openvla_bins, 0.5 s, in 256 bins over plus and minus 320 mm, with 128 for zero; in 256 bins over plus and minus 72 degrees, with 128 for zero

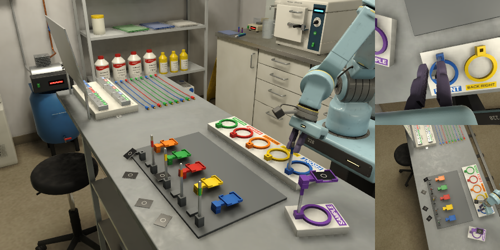R 305 61 970, -31 92 23, -50 -37 78, 15. Base. Camera 612, -1 -90 -44

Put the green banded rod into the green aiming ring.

127 116 122 128 128 128 71 128 128 128
